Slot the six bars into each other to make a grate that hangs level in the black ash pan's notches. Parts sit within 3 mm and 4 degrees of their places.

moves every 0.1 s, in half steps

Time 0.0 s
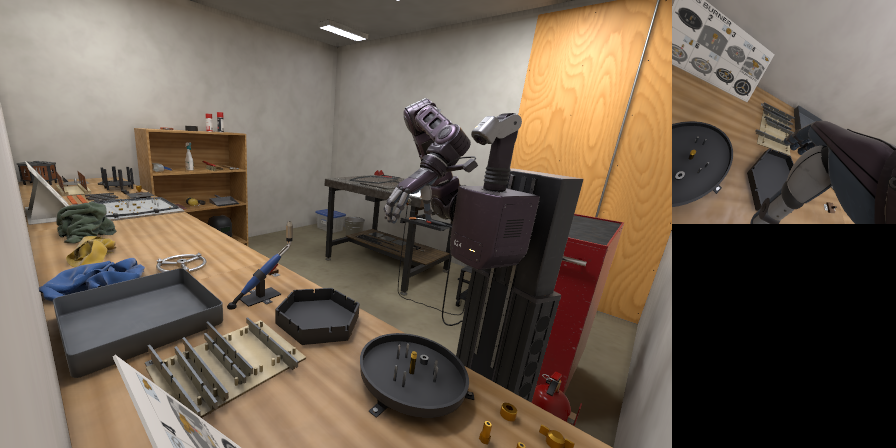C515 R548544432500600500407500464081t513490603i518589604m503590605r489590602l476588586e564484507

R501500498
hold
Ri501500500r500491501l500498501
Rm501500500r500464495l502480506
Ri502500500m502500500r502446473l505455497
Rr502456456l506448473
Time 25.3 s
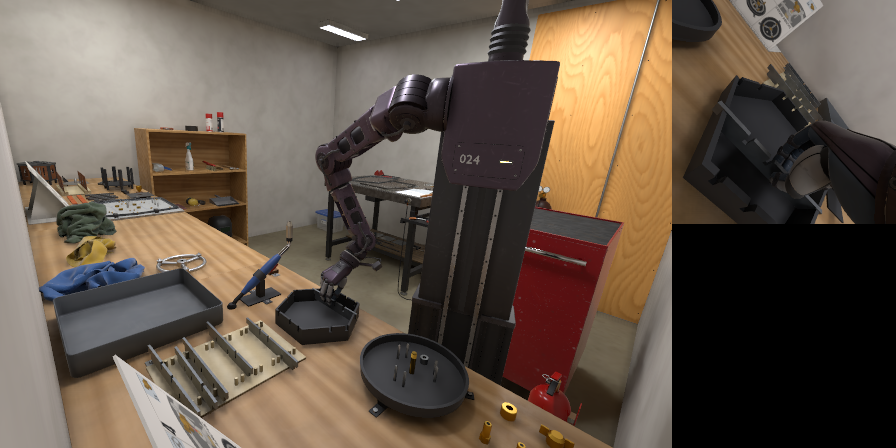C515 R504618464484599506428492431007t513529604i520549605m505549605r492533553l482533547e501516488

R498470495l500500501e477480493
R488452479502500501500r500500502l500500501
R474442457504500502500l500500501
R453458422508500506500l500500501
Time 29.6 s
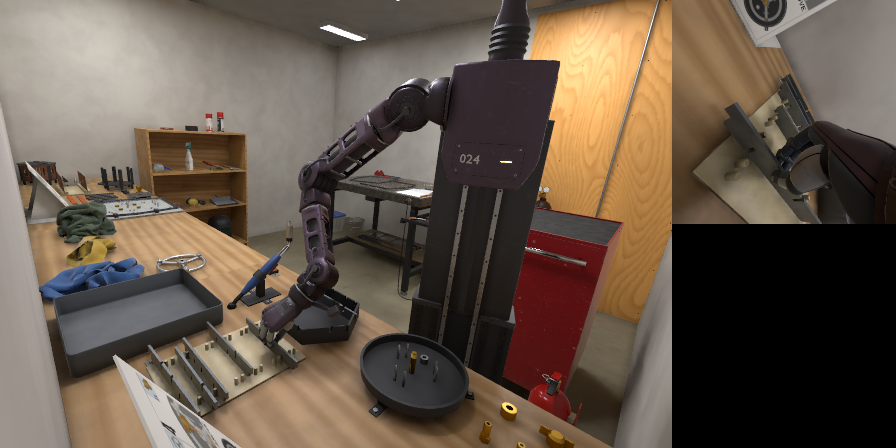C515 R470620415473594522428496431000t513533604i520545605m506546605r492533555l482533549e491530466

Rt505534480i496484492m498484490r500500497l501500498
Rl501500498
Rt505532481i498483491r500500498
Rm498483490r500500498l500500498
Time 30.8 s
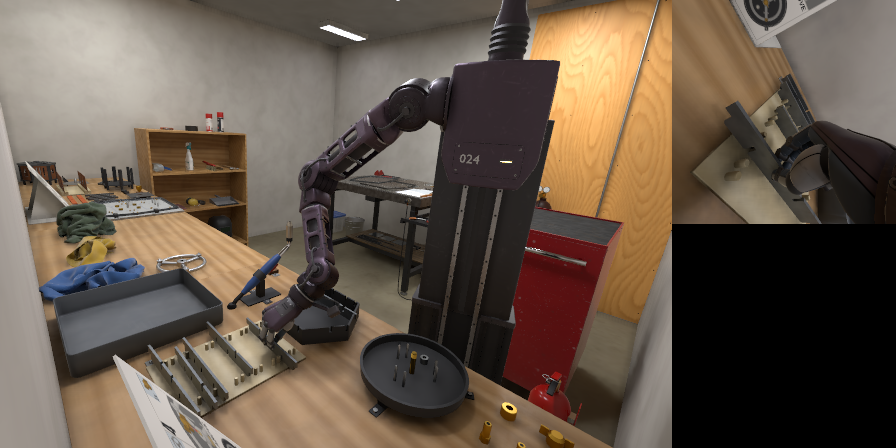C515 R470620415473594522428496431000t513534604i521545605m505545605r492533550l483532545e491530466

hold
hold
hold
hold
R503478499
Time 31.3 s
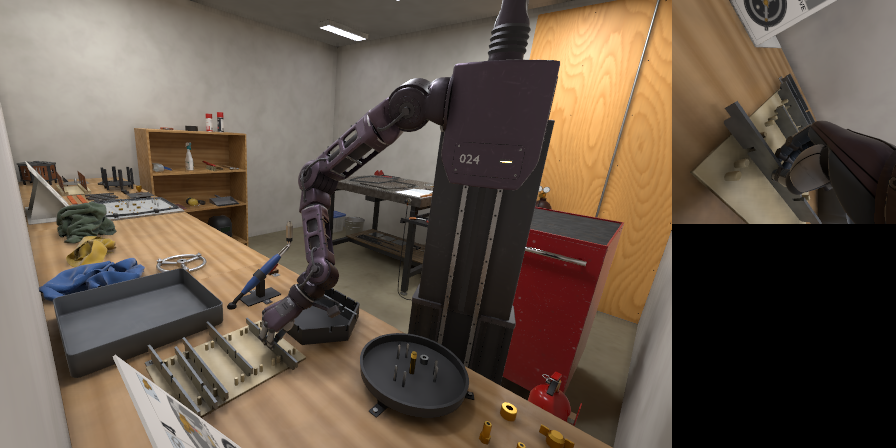C515 R470620415473594522428496431000t513534604i521545605m505545605r492533550l483532545e491530466

R503458499
R501442498
R501440498
R501458498e475466501
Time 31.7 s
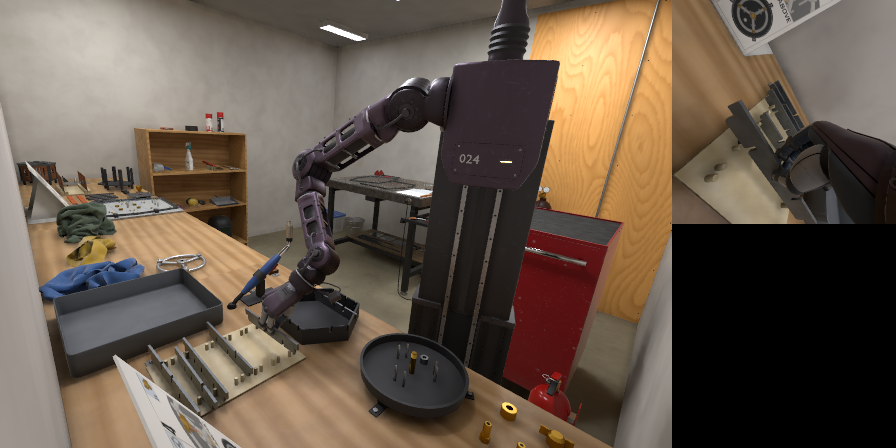C515 R470610415473594522428495431000t513534604i521544605m505545605r492533550l483532545e487523468

hold
R501496498
hold
hold
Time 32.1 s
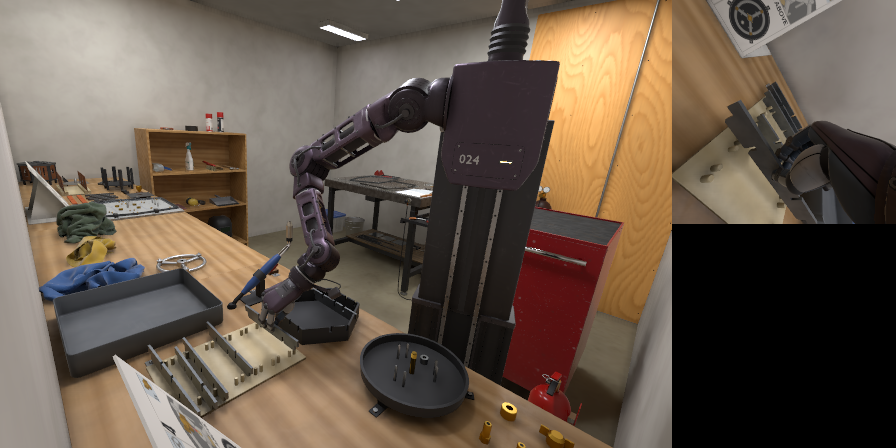C515 R470609415473594522428496431000t513534604i521544605m505545605r492533550l483532545e485521468

R505496503500494500500
R512492508500488500500
R519486516501480503500
R525484523501472503500
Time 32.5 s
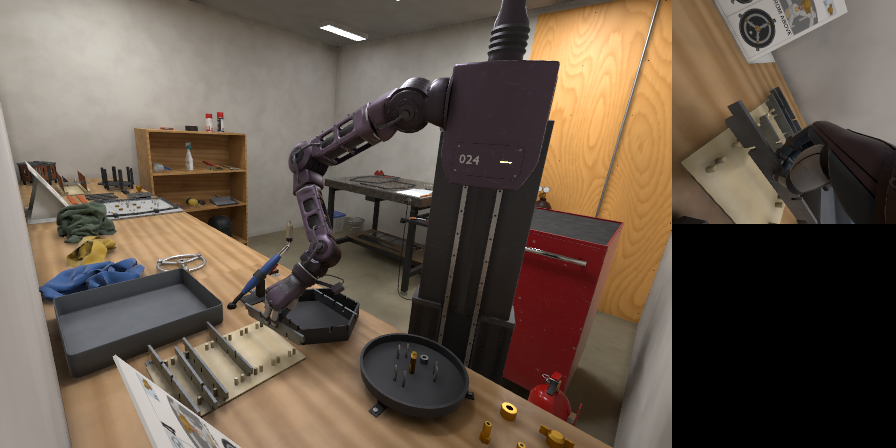C515 R472607417470593520435495424000t513534604i521544605m505545605r492533550l483532545e484519469

R534484531499460502500
R538484536499452502500
R541486539499450502500
R543490540498450504500
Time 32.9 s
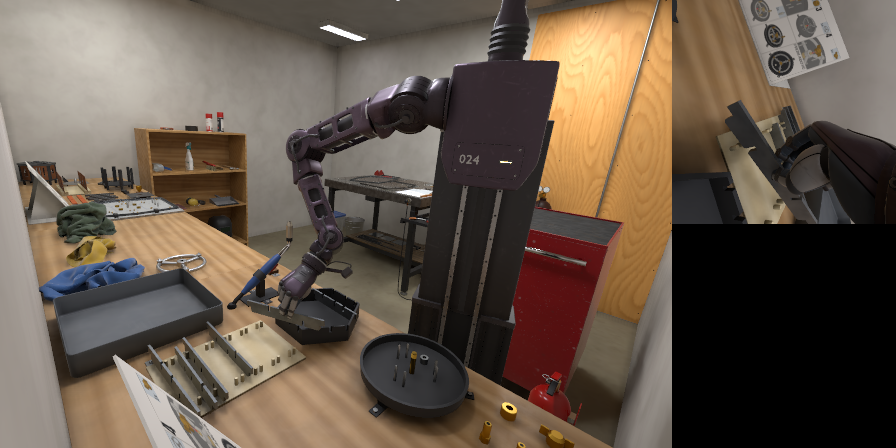C515 R479605423465593509461494408000t513534604i521544605m505545605r492533550l483532545e482510472

R542494542498448504500
R542496542498448504500
R540498541499448502500
R541500539499448502500
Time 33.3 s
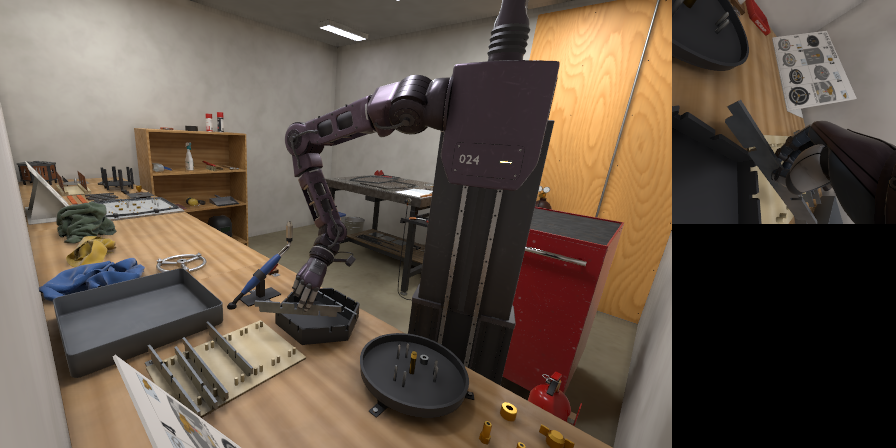C515 R487604431463593494496492400000t513534604i521544605m505545605r492533550l483532545e481505474

R541502539499448502500
R541504539499448502500
R539504538497448501500
R539506538497448501500
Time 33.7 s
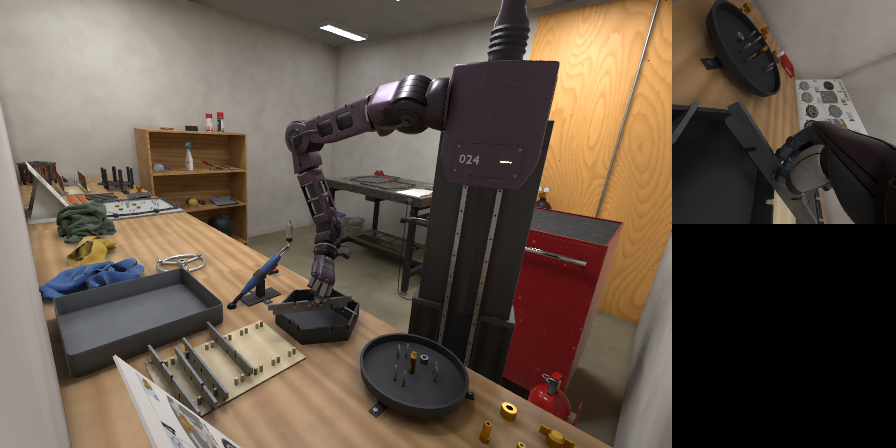C515 R495605439466592480531491405000t513534604i521544605m505545605r492533550l483532545e481503475

R539508538497448501500
R538512536497450501500
R534514531497456501500
R529514527497464501500
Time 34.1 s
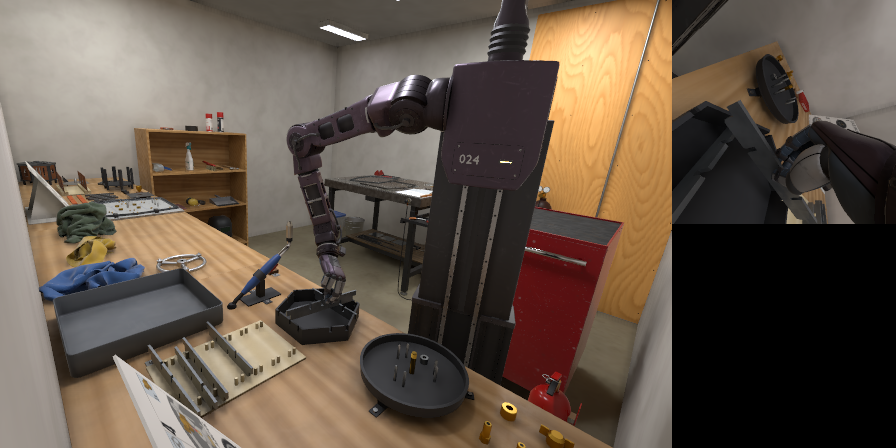C515 R502608446474591469559490420000t513534604i521544605m505545605r492533550l483532545e482505476

R522512519498472499500
R515508511500482500500
hold
hold
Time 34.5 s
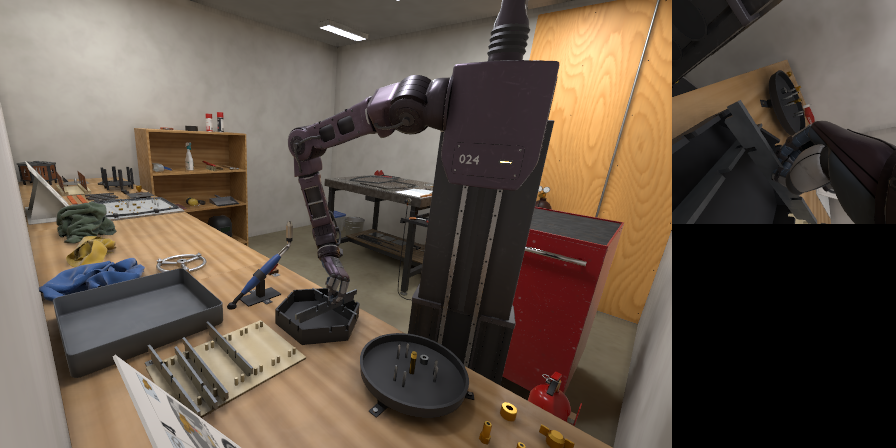C515 R505610448477591466567489427000t513534604i521544605m505545605r492533550l483532545e483507476

R502498496500500500500
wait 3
R504498495
R507498494
R507500494
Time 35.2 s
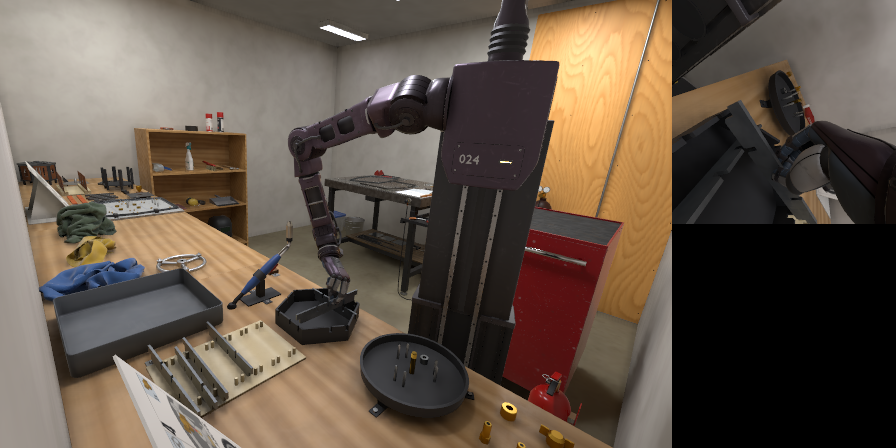C515 R505610448477591466567489427000t513534604i521544605m505545605r492533550l483532545e483507476

R504502495
R502506496
R501510498
R503510499
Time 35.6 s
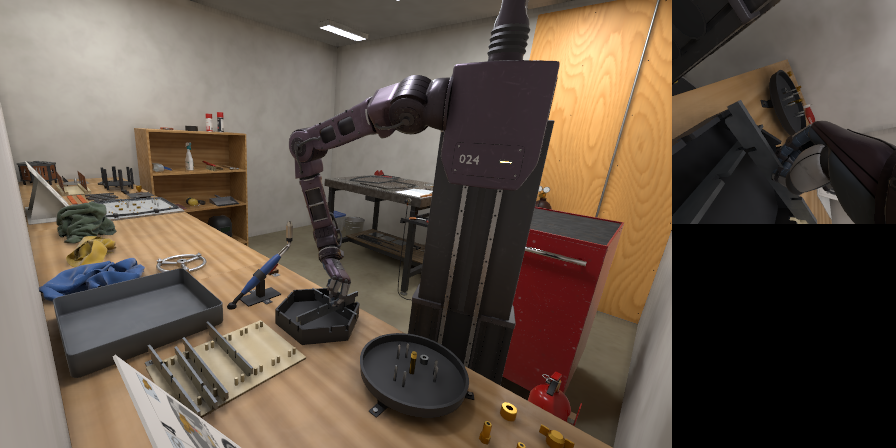C515 R506611447477591466567489427000t513534604i521544605m505545605r492533550l483532545e483508476

R501510498
R502510496
R502508496
hold
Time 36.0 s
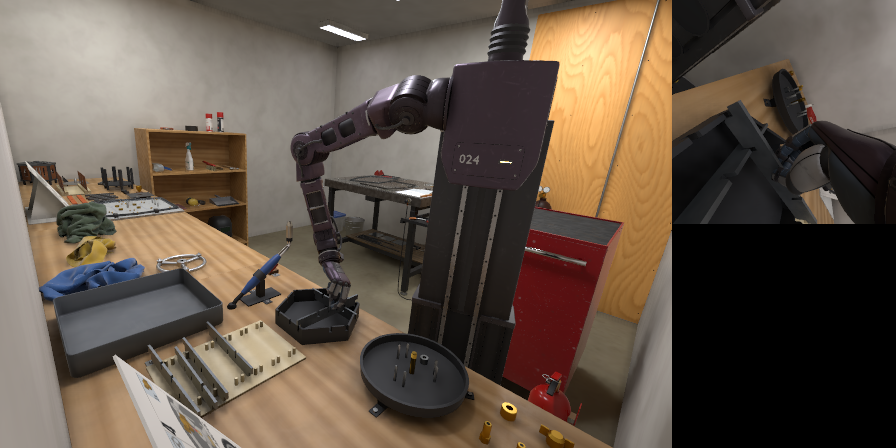C515 R506613447477591466567489427000t513534604i521544605m505545605r492533550l483532545e484510476

hold
hold
R501500498498502499500
hold
R500502500
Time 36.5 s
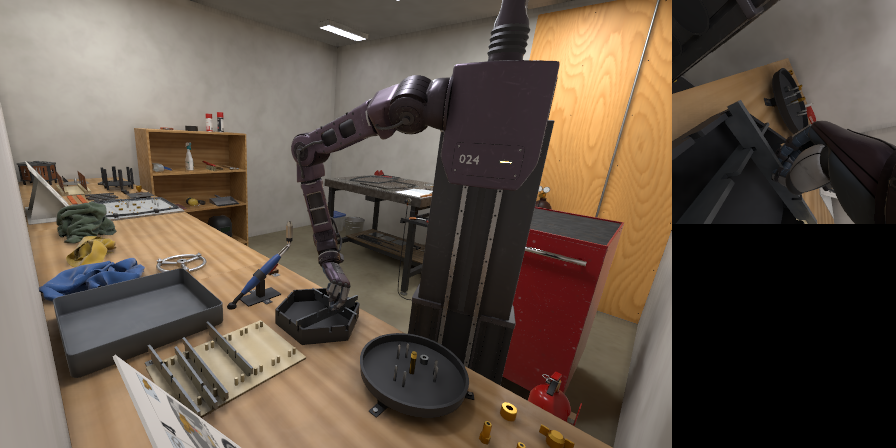C515 R506614447478591465567488427000t513534604i521544605m505545605r492533550l483532545e485511476

R501506498
R501510498
R503510499
R503510499
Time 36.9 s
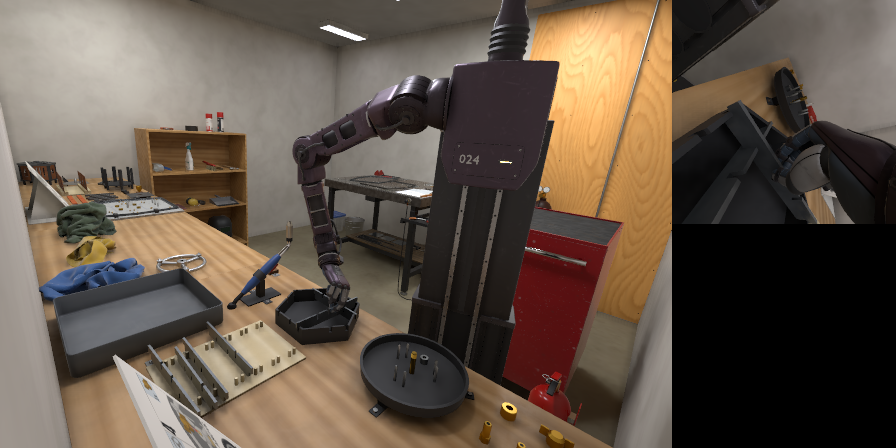C515 R505615448478591465567488427000t513534604i521544605m505545605r492533550l483532545e486512476

R501510498
R501510498
R502510496
hold
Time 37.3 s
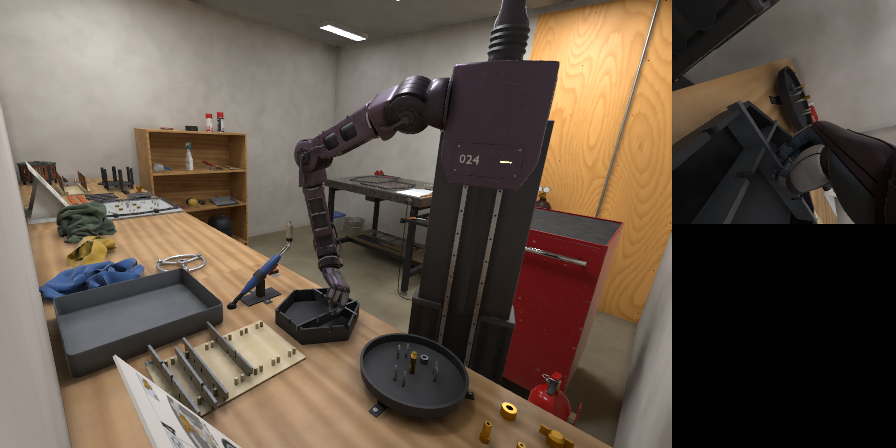C515 R506618448478591465567488427000t513534604i521544605m505545605r492533550l483532545e487515476

hold
hold
R501500498t503525487i496488494m499487493l499500500
Rt501509497i499496499m500496498l499500500
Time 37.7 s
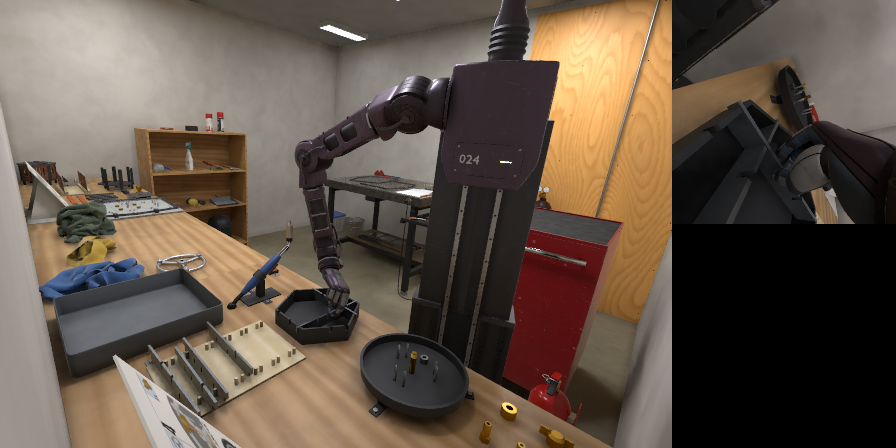C515 R506618447478591465567488427000t512533604i523544605m503546605r492533549l482532545e487515476

Rt500499500i500501500m501501500l501500500
Rt500497500i499503500m501503500l501500500
Ri500503500m500503500
Ri500502500
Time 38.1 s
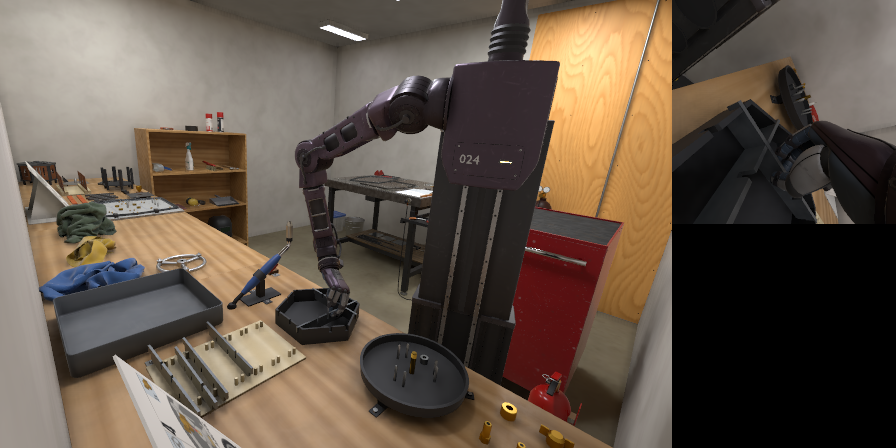C515 R505618448477591465567488426006t512530604i522548605m505549605r492533549l483532545e487515476

hold
Rt500499500i499501500r500500502l500500501
Ri498501500r499501504l500501503
Ri498501500
Ri499501500
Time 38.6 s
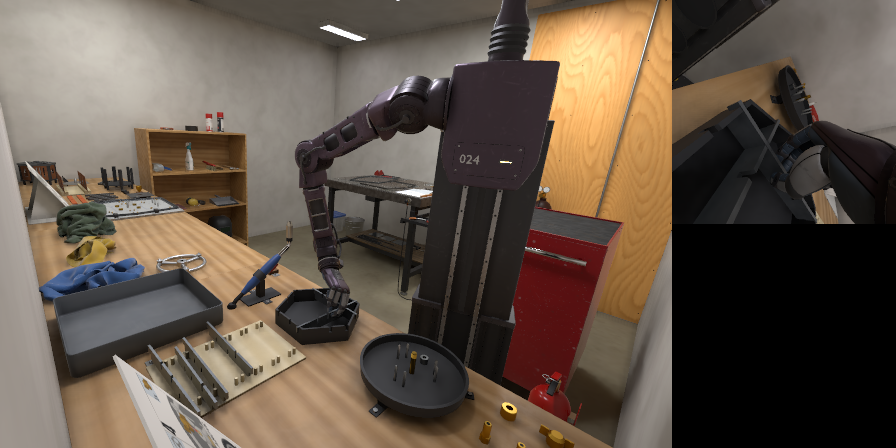C515 R505618448477591465567488426007t512529604i520549605m505549606r491534553l482533548e487515476

Rr500500502l500500501
R501490498l500500501
R501476498r500500502l500500501
R492458489500506500500l500500501
R474442475502516501500
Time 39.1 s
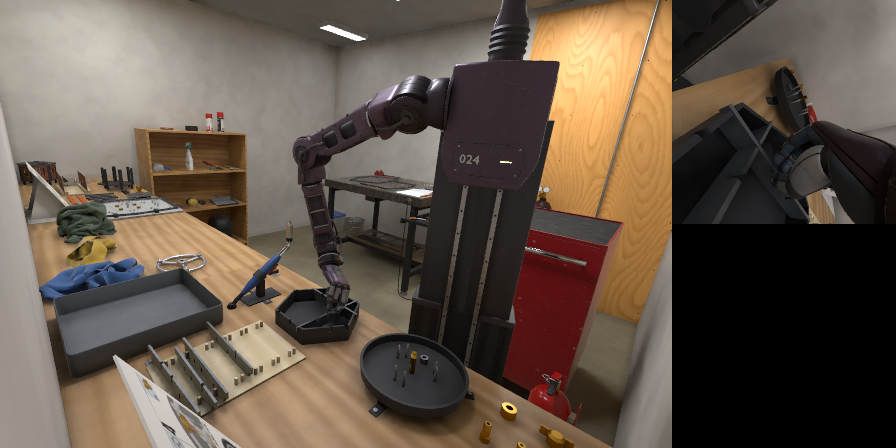C515 R505614447477591465566488426007t512529604i520549605m505549606r492534555l482533549e485511476

R445448452503534499500
R418470430503550499500
R399490415503562499500
R390498409504566500500
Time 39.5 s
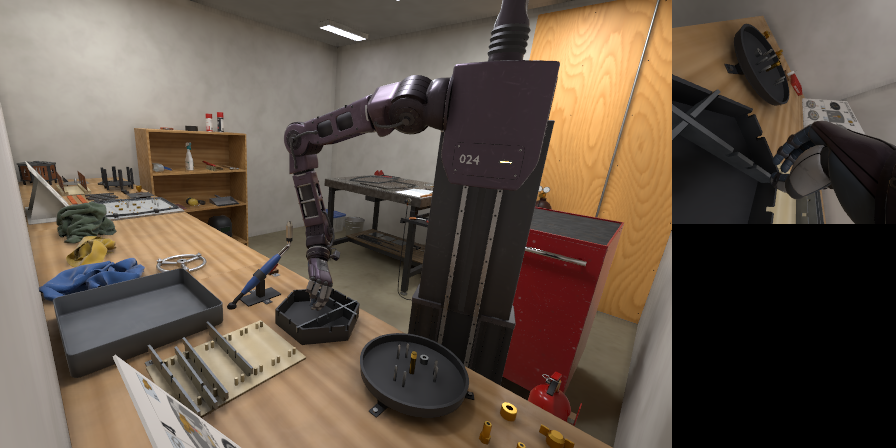C515 R490608436469592476541490409007t512529604i520549605m505549606r492534555l482532550e480504473

R390498409504566500500
R390498409504566497500
R391498407504566497500
R390498406504568497500
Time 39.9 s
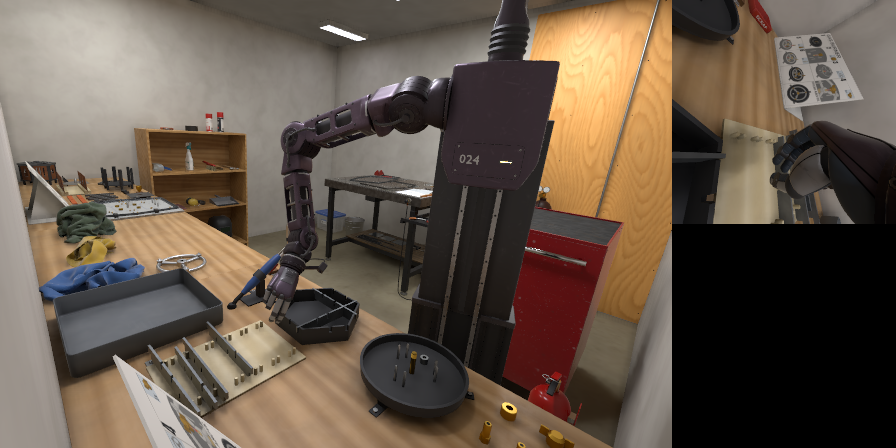C515 R468607419463593494497492400007t512529604i520549605m505549606r492534555l482532550e479506470

R390498406504568497500
R389498408504568497500
R388502410504564497500
R389506408502560496500e495558412
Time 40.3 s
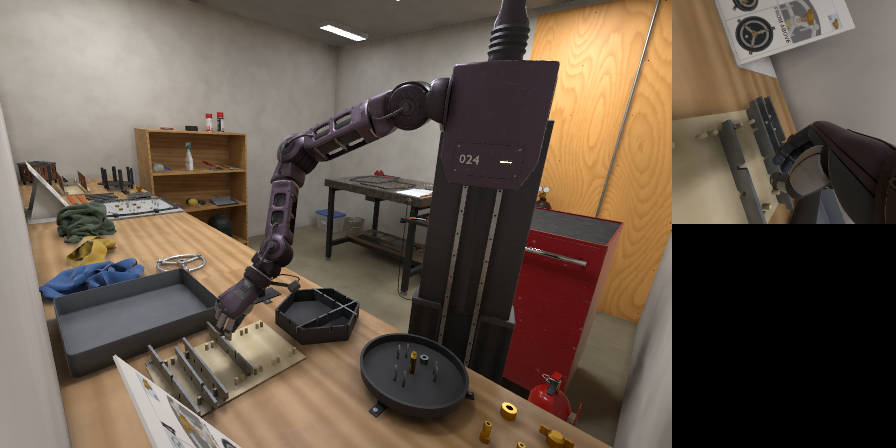C515 R445607403467594512454495411007t512529604i520549605m505549606r492534555l482532550e478516460

R395514413501550498500e499558398
R406522423501534498500e507558395
R427526439502518501500e512548404
R452522457
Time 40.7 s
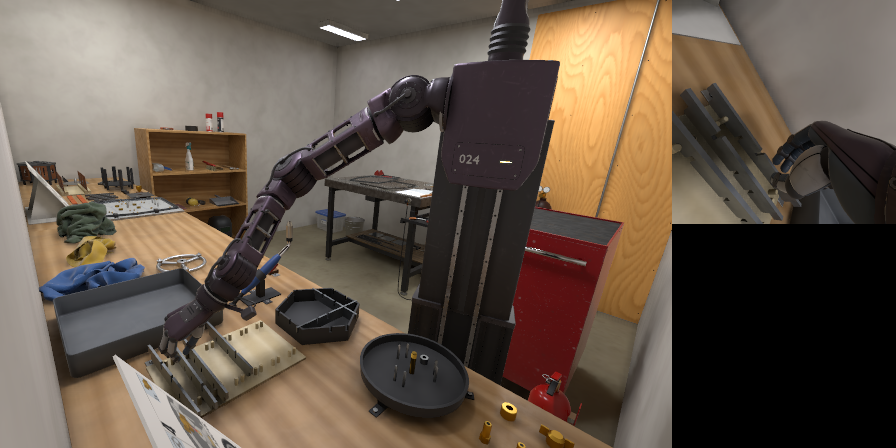C515 R427612388473594520433496426007t512529604i520549605m505549606r492534555l482532550e478526441

R473514476501502503500
R489506490
R498502499
hold
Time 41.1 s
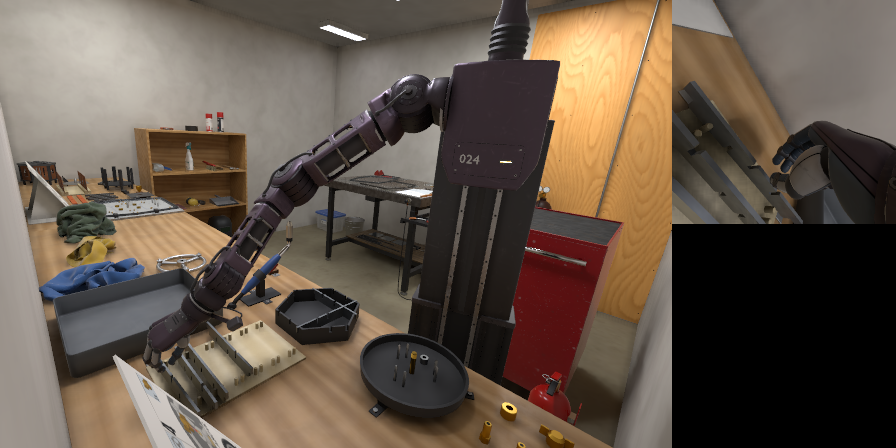C515 R423613385472594520432496426007t512529604i520549605m505549606r492534555l482532550e479528435

hold
hold
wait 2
R504500502
hold
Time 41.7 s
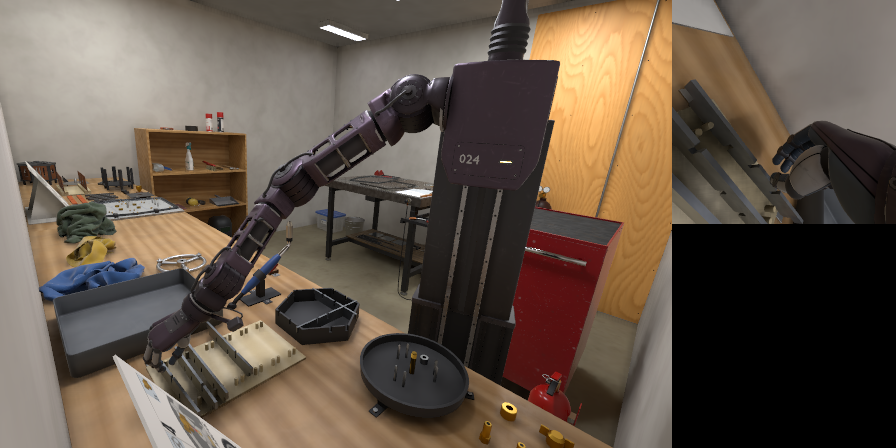C515 R423614385472594520432496427007t512529604i520549605m505549606r492534555l482532550e479528435

hold
hold
R503504499
R504510502
R504520502
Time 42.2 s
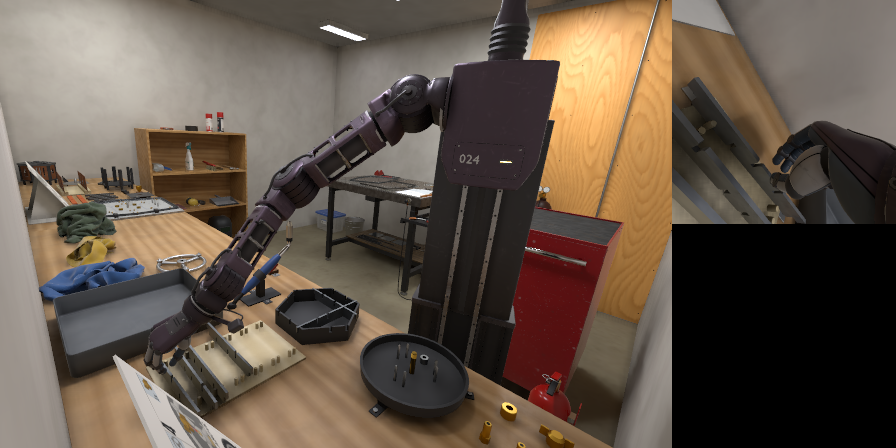C515 R423615385472594520432496426007t512529604i520549605m505549606r492534555l482532550e480529434

R504528502500502500500
R503526499
R503518499
hold
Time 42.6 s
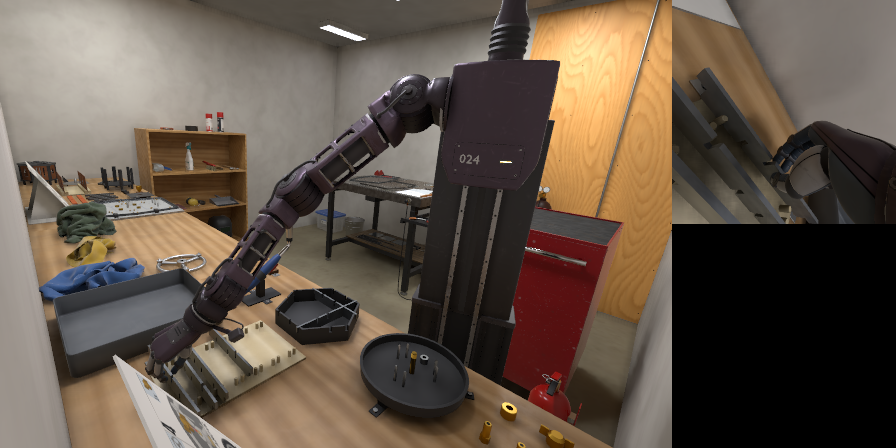C515 R423620385472594521432496427007t512529604i520549605m505549606r492534555l482532550e483533431

hold
hold
Rt500503501i500496501m500494500
hold
Rt500504501i499495500m500494500
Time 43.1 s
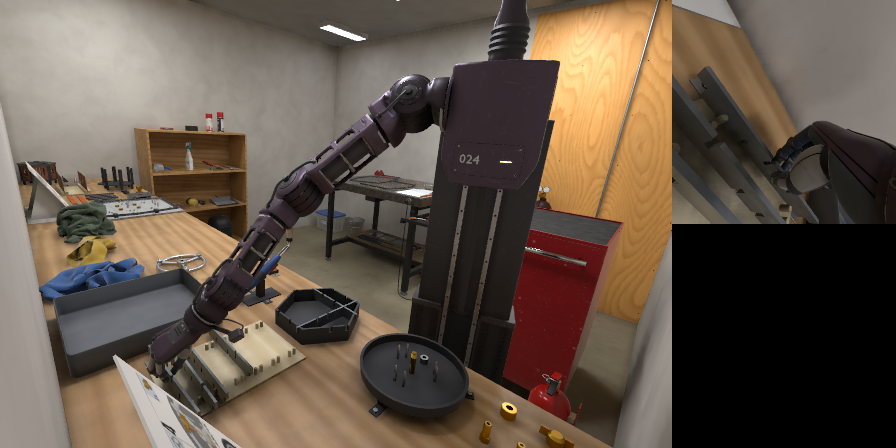C515 R423620386472594521432496427003t512531605i520547606m505546606r492534555l482532550e483533430

Rt500502499i499496499m500498499
Rt502515494i498492497m500493496r500500499l500500499
Rt504528486i497487494m499487492r500500497l501500498
Rt505535479i496483491m498483489
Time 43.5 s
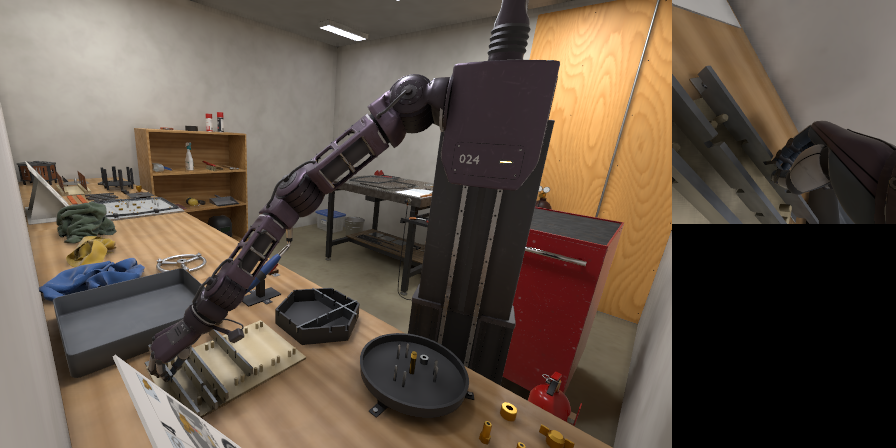C515 R423620386472594521432496427000t512533604i520544605m506545606r492534553l482532549e483533430

Rm498483489l501501498
Ri496483491m498482489r500500498l501500498
Ri496482491r500500498
Rt506533481r500500498l500500498
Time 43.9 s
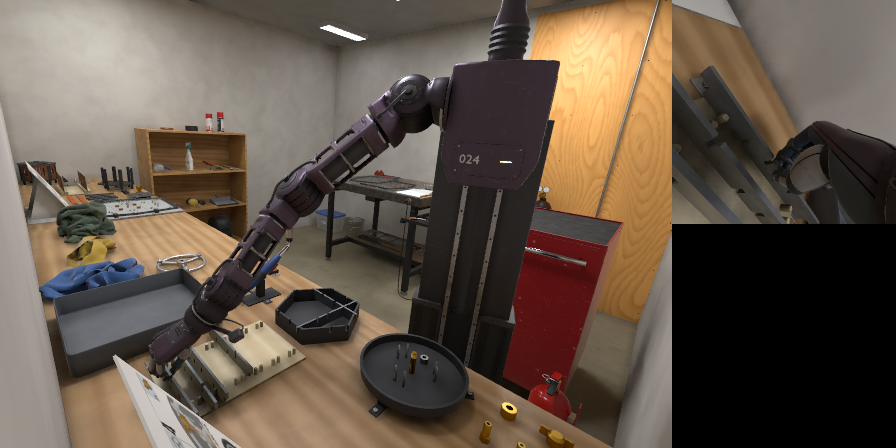C515 R423620386472594521432496427000t512534604i519545605m505545606r492534551l483533546e483533430

hold
Rm499482488r500500498l500500498
hold
hold
Rr500501498l500501499
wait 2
Rl501498502
hold
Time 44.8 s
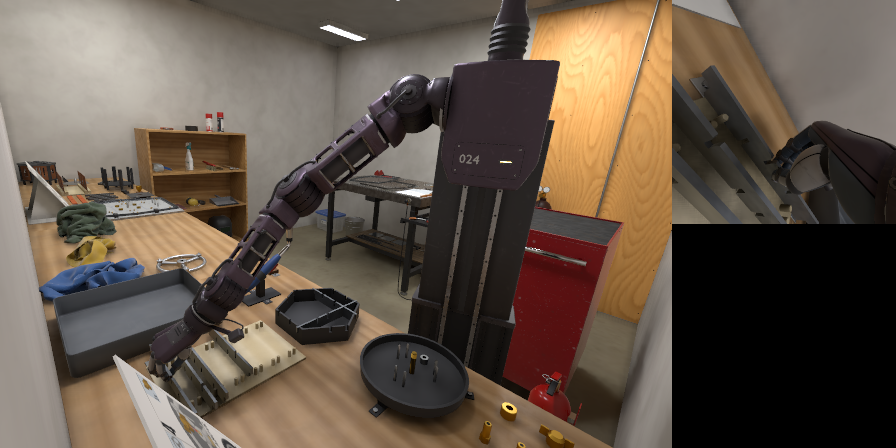C515 R423620386472594521432496427000t512534604i520545605m505545605r492535548l482533544e483533430

hold
hold
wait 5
R502476501
R502456501
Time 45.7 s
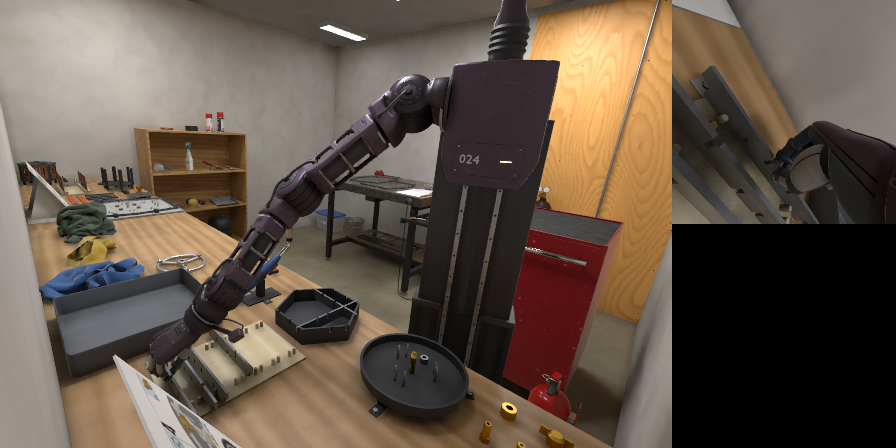C515 R423619385472594521432496427000t512534604i520545605m505545605r492535548l483532545e482532431

R502440501
R504438500
R504456500
R503480499
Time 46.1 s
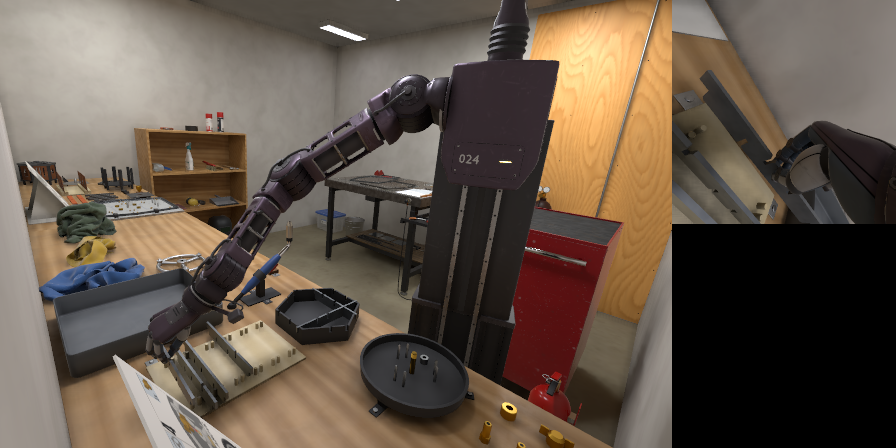C515 R423609386472594521432496427000t512533604i520545606m505545605r492535548l483532545e477525439

R503494499
hold
hold
R511494510
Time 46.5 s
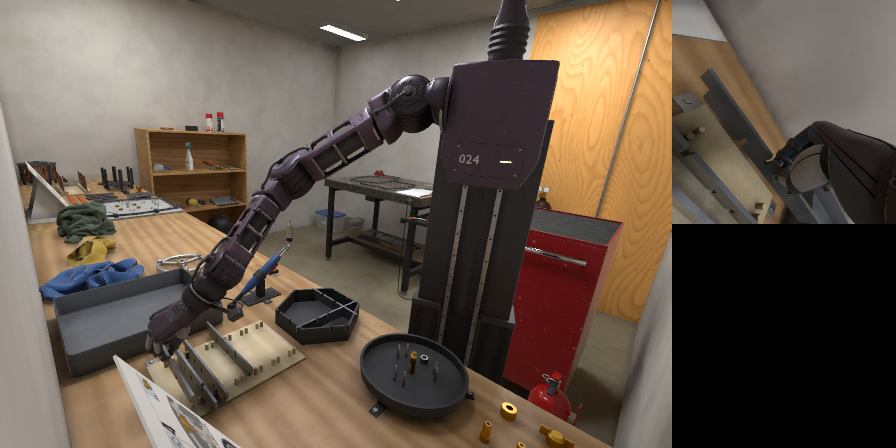C515 R423608385472594521432496427000t512533604i520545606m505545605r492535548l483532545e477525439

R519492520
R538486538498500499500
R555484552
R571480571497500501500
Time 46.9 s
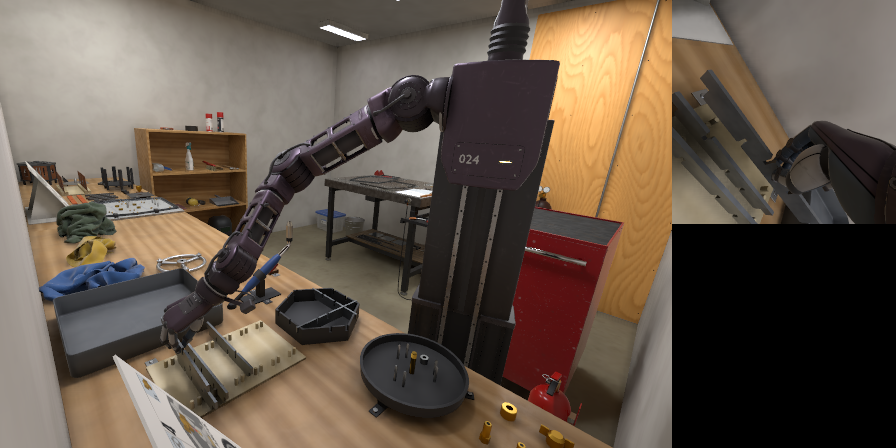C515 R429606392472594520432496427000t512534604i520545606m505545605r492535548l483532545e477522447

R584482584496500500500e494450574
R591486589e495446566
R593490593e497448554
R592494592498502499500e501458545
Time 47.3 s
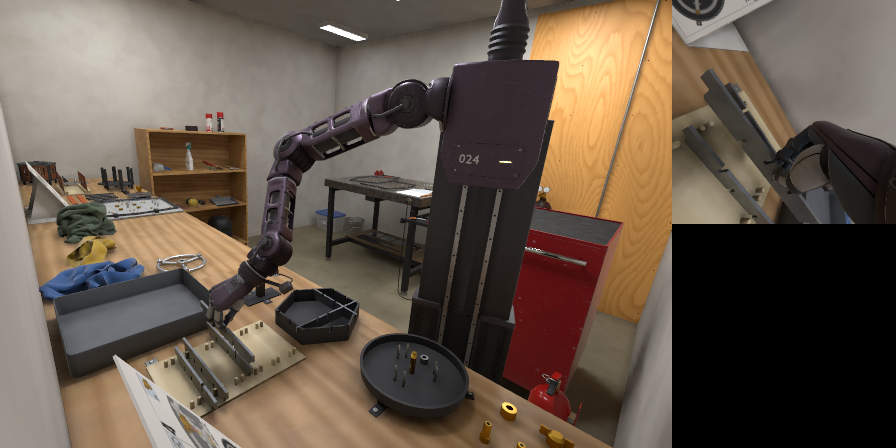C515 R446604408472594518432494427000t512533604i520545606m505545605r492535548l483532545e476512461

R593498593496502498500e502462538
R593500590
R592502592498500499500
R592504592498500499500
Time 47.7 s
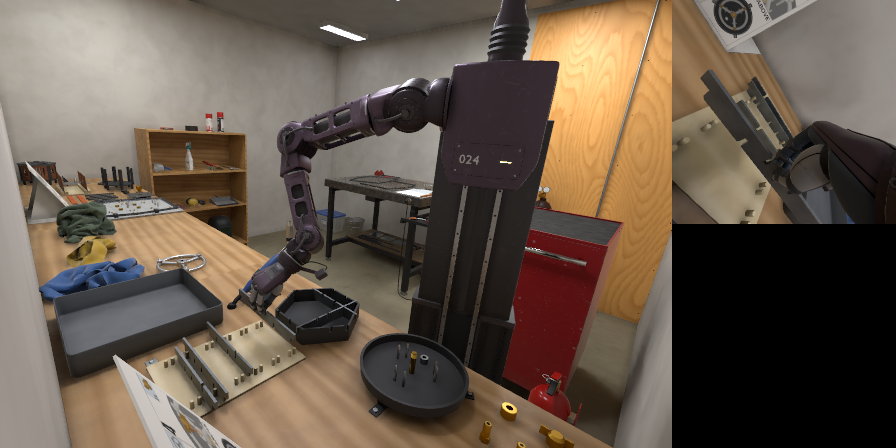C515 R464604426473595516431492428000t512533604i520545606m505545605r492535548l483532545e477506468

R592508592496500498500
R593510590
R590512586498500499500
R579514577498500499500
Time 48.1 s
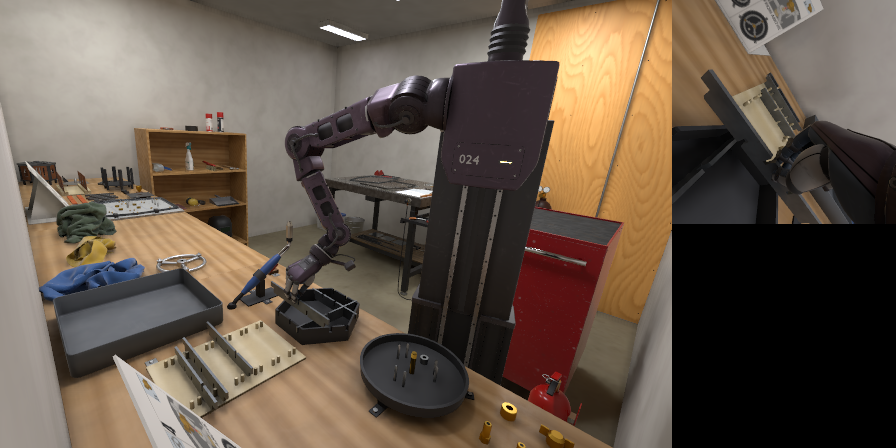C515 R482606444473595514431491428000t512533604i520545606m505545605r492535548l483532545e482508474

R565516564
R548514544
R532510526500502500500
R515504511
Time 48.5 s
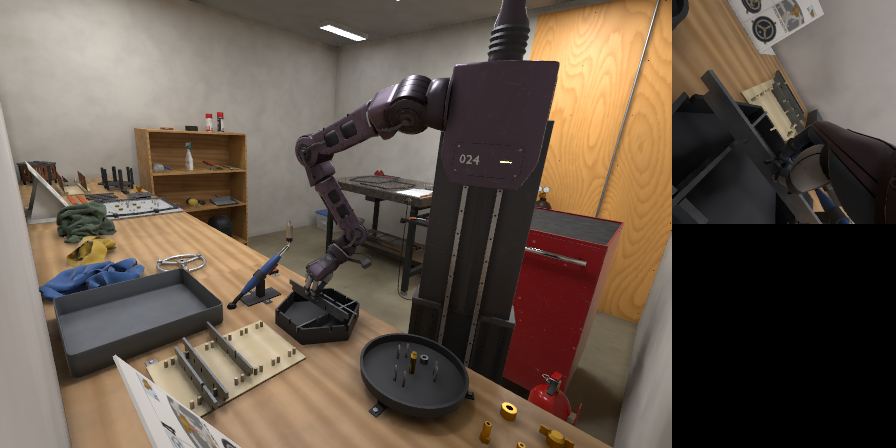C515 R492609454473596513431490428000t512533604i520545606m505545605r492535548l483532545e487512479

R505500503500500500500
R501498498
hold
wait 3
R501500494
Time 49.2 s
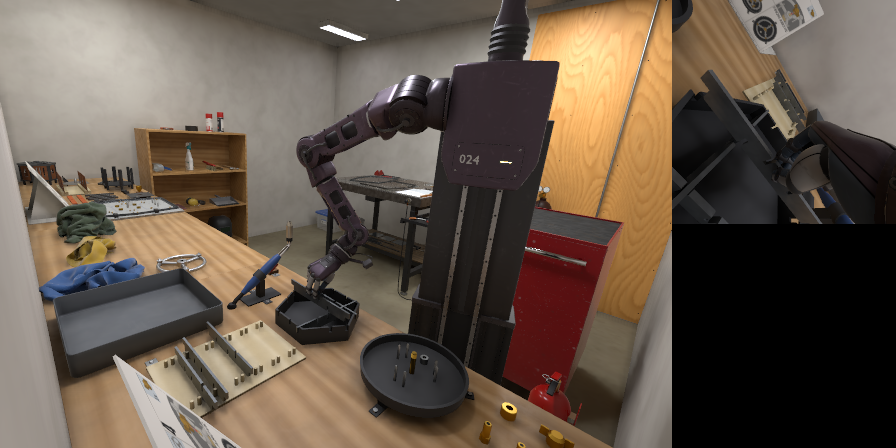C515 R493609454473596513431490428000t512533604i520545606m505545605r492535548l483532545e488512479

hold
hold
R501498498
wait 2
R502500496
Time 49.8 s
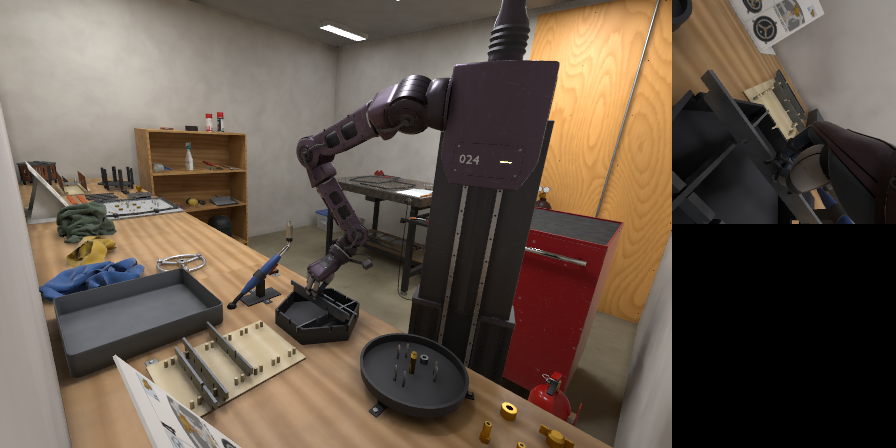C515 R493609454473596513431490428000t512533604i520545606m505545605r492535548l483532545e488512479

R504502497
R504506497
R504508497
R502510496
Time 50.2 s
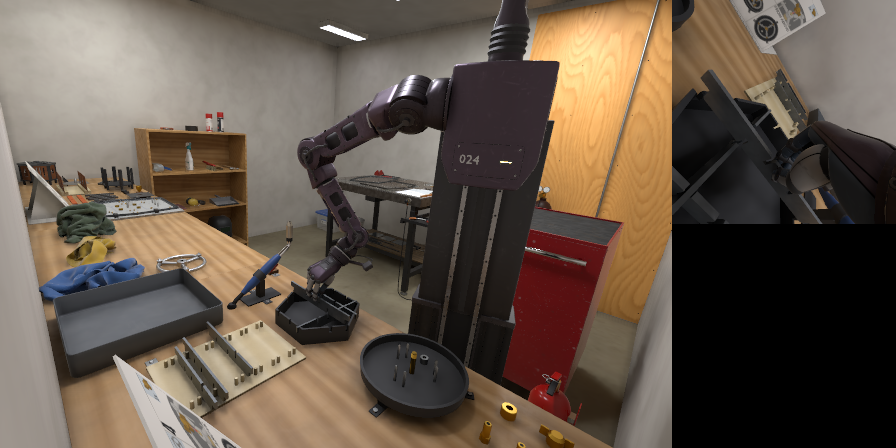C515 R493610454473596513431490428000t512533604i520545606m505545605r492535548l483532545e489513479

R502510496
R501510498
R501510498
R502510496
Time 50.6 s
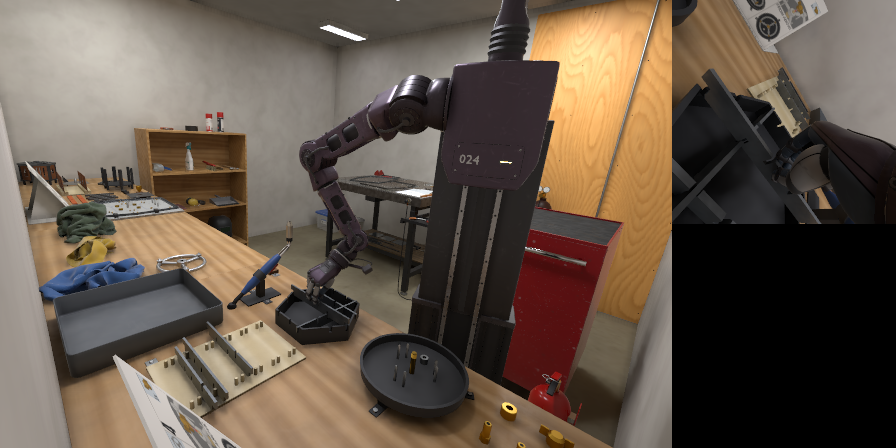C515 R493613454473596513431490428000t512533604i520545606m505545605r492535548l483532545e490515480

R502510496e503510495
R502510496e503510495
R501510498e504510497
R501510498e505510498
